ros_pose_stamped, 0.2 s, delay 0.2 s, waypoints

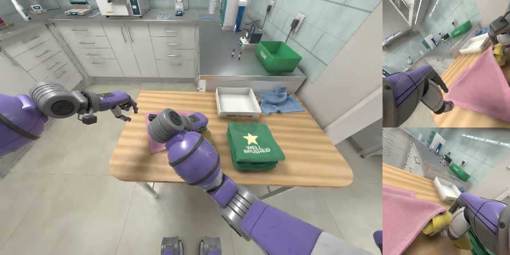R 473 -23 888, 13 -13 -98, 72 -67 19, 7, tips 15 32 123, 16 63 125, 7 45 63, -10 43 56. L 516 236 942, 18 -11 -98, -85 49 -21, 13, tips 15 -27 124, 16 -67 126, 6 -43 74, -10 -40 66. Base. Head 0 52. Camera 161 0 1309, 62 0 -78, 0 -100 0
right_pose: {position: {x: 0.4727, y: -0.0226, z: 0.8879}, orientation: {x: 0.913, y: 0.396, z: 0.033, w: 0.087}}
right_gripper: {position: 0.0071}
right_thumb: {thumb_x: 0.0149, thumb_y: 0.0321, thumb_z: 0.1234}
right_index: {index_x: 0.0158, index_y: 0.0634, index_z: 0.1247}
right_middle: {middle_x: 0.0066, middle_y: 0.0448, middle_z: 0.0629}
right_ring: {ring_x: -0.0099, ring_y: 0.0426, ring_z: 0.0563}
left_pose: {position: {x: 0.5165, y: 0.2364, z: 0.9420}, orientation: {x: -0.496, y: 0.862, z: -0.091, w: 0.049}}
left_gripper: {position: 0.0131}
left_thumb: {thumb_x: 0.0150, thumb_y: -0.0270, thumb_z: 0.1241}
left_index: {index_x: 0.0155, index_y: -0.0667, index_z: 0.1257}
left_middle: {middle_x: 0.0057, middle_y: -0.0435, middle_z: 0.0742}
left_ring: {ring_x: -0.0099, ring_y: -0.0404, ring_z: 0.0658}
base: {forward: 0.0000, left: 0.0000, turn_left: 0.000}
head: {pan: -0.002, tilt: 0.902}

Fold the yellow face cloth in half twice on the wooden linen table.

right_pose: {position: {x: 0.4812, y: -0.0246, z: 0.8996}, orientation: {x: 0.916, y: 0.393, z: 0.031, w: 0.079}}
right_gripper: {position: 0.0000}
right_thumb: {thumb_x: 0.0162, thumb_y: 0.0411, thumb_z: 0.1211}
right_index: {index_x: 0.0173, index_y: 0.0547, index_z: 0.1218}
right_middle: {middle_x: 0.0066, middle_y: 0.0445, middle_z: 0.0635}
right_ring: {ring_x: -0.0099, ring_y: 0.0421, ring_z: 0.0564}
left_pose: {position: {x: 0.5164, y: 0.2365, z: 0.9419}, orientation: {x: -0.496, y: 0.862, z: -0.091, w: 0.049}}
left_gripper: {position: 0.0134}
left_thumb: {thumb_x: 0.0149, thumb_y: -0.0269, thumb_z: 0.1241}
left_index: {index_x: 0.0154, index_y: -0.0663, index_z: 0.1256}
left_middle: {middle_x: 0.0064, middle_y: -0.0440, middle_z: 0.0739}
left_ring: {ring_x: -0.0096, ring_y: -0.0404, ring_z: 0.0656}
base: {forward: -0.0005, left: 0.0000, turn_left: 0.000}
